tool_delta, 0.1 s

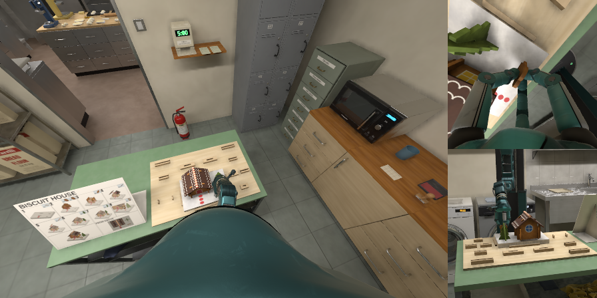R -13 818 301, -1 100 8, 32 8 -94, 4, tips 0 -15 152, 7 4 151, -7 4 152. Base. Camera 900, 0 81 59, 100 0 0

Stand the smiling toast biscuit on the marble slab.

R500500502500500500496t499511494i498493498m505492496 B500500500
